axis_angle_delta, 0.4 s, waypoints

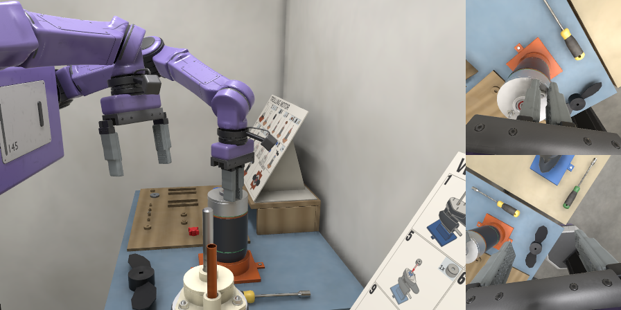R 413 -147 335, 13 -11 -98, -63 -77 0, 94. L 572 21 215, 0 0 -100, -62 -79 0, 15. Base. Camera 598 -827 535, -3 97 -26, 100 3 0

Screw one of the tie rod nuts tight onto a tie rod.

right position: 0.0 0.0 0.0
left position: 0.2 0.3 0.0; rotation: 0.00 0.00 1.00 14.8
base: 0.0 0.0 0.0
